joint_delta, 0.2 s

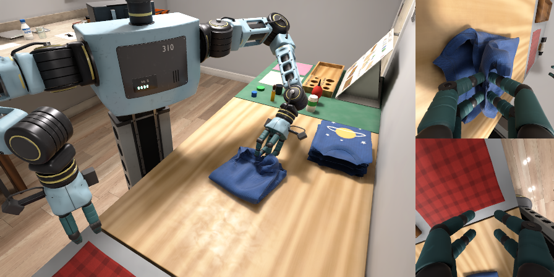R joints 108 81 -109 129 -88 88 44, 366 -297 141, 0 0 -100, -100 -6 0, 30, tips 18 -23 131, 19 23 131, -19 24 131, -19 -23 131. L joints 83 99 -117 124 -54 40 -84, 332 244 46, 17 -71 -68, 16 -66 73, 1, tips 18 11 129, 19 -6 128, -19 -7 128, -19 9 130. Torso joints 690. Base. Camera 771 -265 584, -68 45 -58, 55 83 0

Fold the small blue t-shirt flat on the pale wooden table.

R500500500500500500500499i500501500m500500500r500499500 L500504494494517499479499t500477487i500531477m500532476r500465474 B500500500
